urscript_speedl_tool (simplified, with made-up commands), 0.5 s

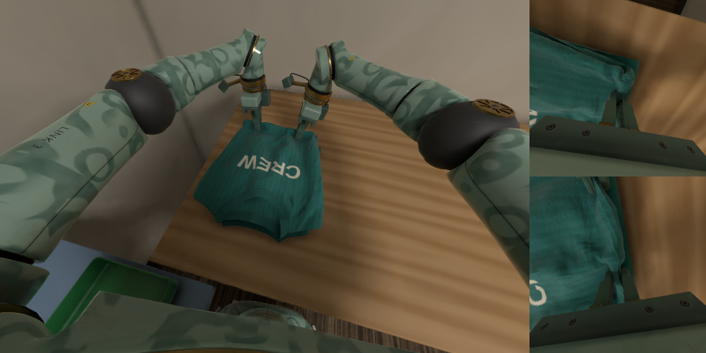R 109 390 449, -20 98 -1, 25 6 97, 16. L -22 387 486, 7 99 -8, 24 6 97, 7. Base. Head 9 54. Camera 447, 0 81 58, 100 0 0

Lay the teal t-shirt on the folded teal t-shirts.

right: speedl(in_tool([0.029, 0.000, 0.006, 0.01, 0.23, 0.00]), a=5)
right: rq_move(218)
left: speedl(in_tool([0.000, 0.000, 0.000, 0.00, 0.00, 0.00]), a=5)
left: rq_move(239)
set_base([0.000, 0.000, 0.000])
set_head([0.00, 0.00])
